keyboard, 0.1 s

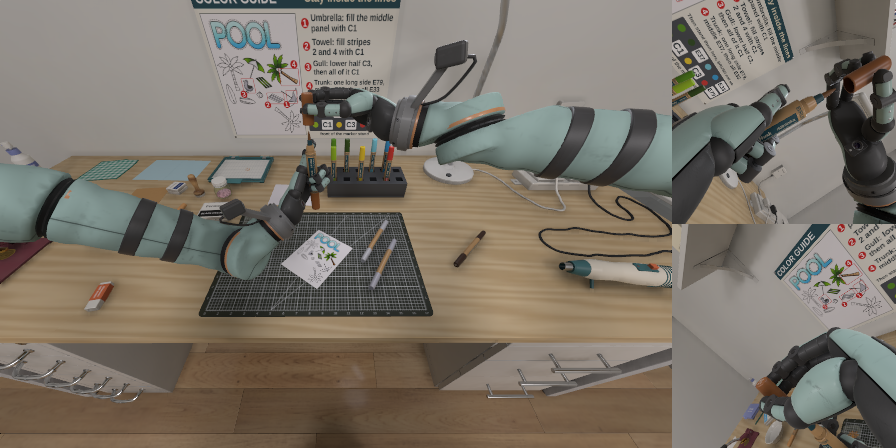R -35 95 323, -97 -2 -24, -24 3 97, 7, tips 14 27 104, 21 47 105, 6 47 105. L 8 186 313, 91 -42 -4, -2 5 -100, 0, tips 55 -81 66, 19 -38 48, 5 -36 45. Base. Head 0 23. Camera 429, 0 69 72, 100 0 0

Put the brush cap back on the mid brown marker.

R> a1 f1 x7 thumb 0 1 -1
